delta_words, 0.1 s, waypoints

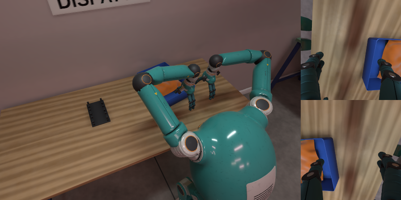R 354 813 875, -5 100 8, 56 10 -83, 126, tips 0 -76 146, 12 74 146, -12 74 147. L 212 810 781, -6 99 8, -57 -10 82, 126, tips 0 76 145, 12 -74 146, -12 -75 146. Base. Camera 977, 1 72 69, 100 -1 0

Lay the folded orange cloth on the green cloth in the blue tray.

R right 4 down 4 near 4 tipaway 0t500502500i500500500m500500500 L right 2 down 4 near 5 tipaway 0t500500500i500500500m500500500 B500500500
